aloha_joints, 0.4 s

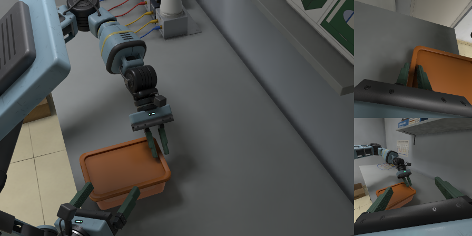R joints 56 29 5 140 -92 70 -28, 425 -138 1065, 40 91 -7, 87 -36 32, 110. L joints 137 53 -113 115 -73 32 -19, 521 118 895, 25 -68 -69, -94 -34 0, 22. Torso joints 329. Camera 558 -712 1842, 1 71 -70, 100 -1 0
[2.396, 0.931, -1.964, 2.013, -1.267, 0.559, -0.329, 0.20, 0.982, 0.500, 0.092, 2.444, -1.614, 1.218, -0.489, 1.00, 0.329]

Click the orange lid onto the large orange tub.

[2.412, 0.936, -1.955, 2.023, -1.263, 0.575, -0.315, 0.20, 0.982, 0.500, 0.092, 2.444, -1.613, 1.218, -0.489, 1.00, 0.329]
